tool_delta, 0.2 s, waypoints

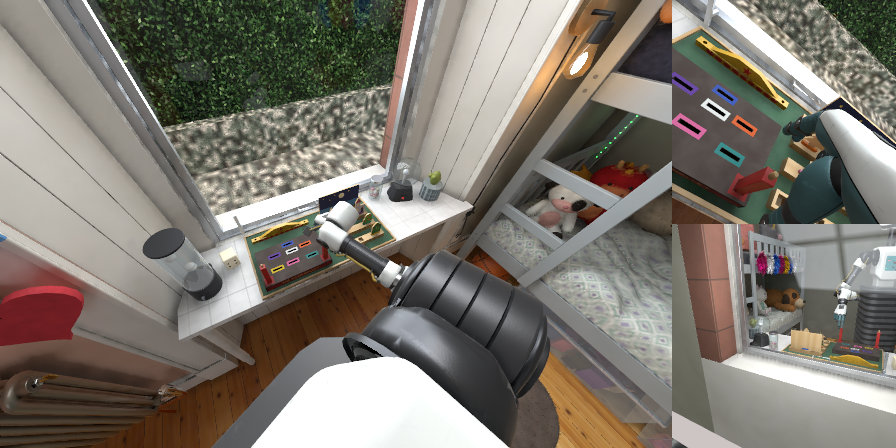R -45 659 505, -1 100 -4, -47 3 88, 96, tips 15 -12 123, 24 105 124, 6 106 125, -10 40 66, -22 39 60. Base. Head -47 49. Camera 1549, 0 75 66, 100 0 0

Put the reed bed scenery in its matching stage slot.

R403510504498513501452t500531501i500475501m500474500r500500500l500500500 B500501500 E500500
